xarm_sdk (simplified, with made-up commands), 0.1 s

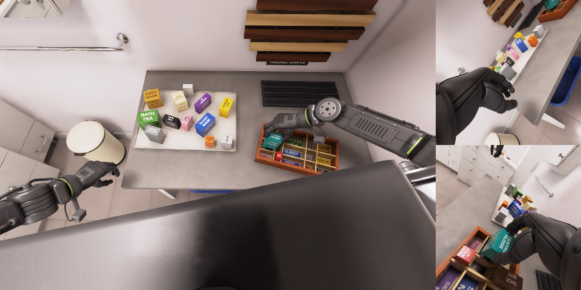R 370 -275 114, -5 12 -99, 46 88 8, 44, tips 14 9 105, 20 65 105, 5 65 105, -9 36 47, -18 35 43. L 323 284 141, 8 -6 -99, -78 61 -10, 12, tips 13 -26 105, 20 -52 105, 6 -51 105, -9 -34 56, -18 -33 50. Base. Head -12 66. Camera 110 -12 727, 40 -8 -91, -20 -98 0
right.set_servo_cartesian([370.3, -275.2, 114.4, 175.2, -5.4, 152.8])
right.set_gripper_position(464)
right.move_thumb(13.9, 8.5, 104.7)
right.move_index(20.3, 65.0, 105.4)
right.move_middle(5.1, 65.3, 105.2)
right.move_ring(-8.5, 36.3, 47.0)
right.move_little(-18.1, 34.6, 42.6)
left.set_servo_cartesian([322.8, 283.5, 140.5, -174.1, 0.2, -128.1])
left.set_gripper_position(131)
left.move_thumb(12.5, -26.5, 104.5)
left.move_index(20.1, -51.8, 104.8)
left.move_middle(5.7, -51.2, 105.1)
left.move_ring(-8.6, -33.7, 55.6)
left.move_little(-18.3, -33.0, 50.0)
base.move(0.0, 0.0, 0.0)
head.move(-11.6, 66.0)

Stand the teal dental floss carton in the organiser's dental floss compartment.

right.set_servo_cartesian([370.5, -272.1, 111.9, 176.0, -6.3, 152.7])
right.set_gripper_position(306)
right.move_thumb(14.8, 21.7, 103.7)
right.move_index(19.8, 59.2, 104.4)
right.move_middle(5.5, 58.8, 103.5)
right.move_ring(-8.7, 35.7, 46.6)
right.move_little(-17.6, 33.9, 43.2)
left.set_servo_cartesian([322.7, 283.4, 140.6, -174.0, 0.2, -128.1])
left.set_gripper_position(128)
left.move_thumb(12.6, -26.3, 104.1)
left.move_middle(5.7, -50.8, 104.4)
left.move_ring(-8.6, -33.7, 55.7)
left.move_little(-18.1, -33.1, 50.1)
base.move(0.0, -0.1, 0.0)
head.move(-11.6, 65.9)
